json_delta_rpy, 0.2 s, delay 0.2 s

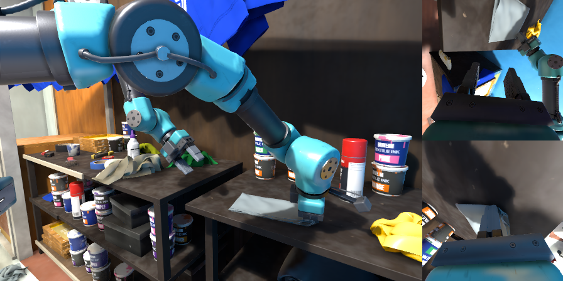R 874 -132 721, 35 29 -89, -68 -58 -46, 0. L 635 105 834, 49 -55 -68, 46 -50 73, 50. Camera 436 -517 999, 38 91 -14, 92 -39 -2

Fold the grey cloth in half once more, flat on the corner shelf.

{"right": {"position": {"x": -0.3, "y": -0.6, "z": 9.1}}, "left": {"position": {"x": -1.2, "y": 0.3, "z": 1.1}}}
